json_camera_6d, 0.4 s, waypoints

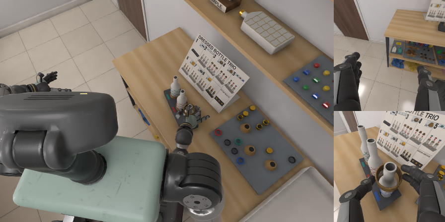R 121 2 1057, 20 -50 84, 98 5 -21, 61, tips 0 -41 145, 23 34 146, 0 38 147, -23 99 132. L -637 -168 1189, 57 -32 76, 71 65 -27, 126, tips 0 76 145, 23 -74 146, 0 -73 147, -23 -74 147. Base. Camera 1155, -3 -43 -90
{"right": {"position": [0.121, 0.002, 1.057], "rotation": [-0.062, -0.862, -0.503, 0.977, 0.050, -0.206], "gripper": 0.061, "thumb": [0.000, -0.041, 0.145], "index": [0.023, 0.034, 0.146], "middle": [0.000, 0.038, 0.147], "ring": [-0.023, 0.099, 0.132]}, "left": {"position": [-0.637, -0.168, 1.189], "rotation": [0.408, -0.693, -0.595, 0.713, 0.649, -0.266], "gripper": 0.126, "thumb": [0.000, 0.076, 0.145], "index": [0.023, -0.074, 0.146], "middle": [0.000, -0.073, 0.147], "ring": [-0.023, -0.074, 0.147]}, "base": [0.000, 0.000, 0.000]}

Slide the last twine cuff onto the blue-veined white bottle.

{"right": {"position": [0.122, 0.023, 1.102], "rotation": [-0.030, -0.880, -0.474, 0.983, 0.059, -0.173], "gripper": 0.047, "thumb": [0.000, -0.039, 0.145], "index": [0.023, 0.034, 0.147], "middle": [0.000, 0.035, 0.147], "ring": [-0.023, 0.101, 0.131]}, "left": {"position": [-0.636, -0.169, 1.188], "rotation": [0.409, -0.700, -0.585, 0.714, 0.645, -0.272], "gripper": 0.126, "thumb": [0.000, 0.075, 0.145], "index": [0.023, -0.074, 0.147], "middle": [0.000, -0.073, 0.147], "ring": [-0.023, -0.074, 0.147]}, "base": [0.000, 0.000, 0.001]}
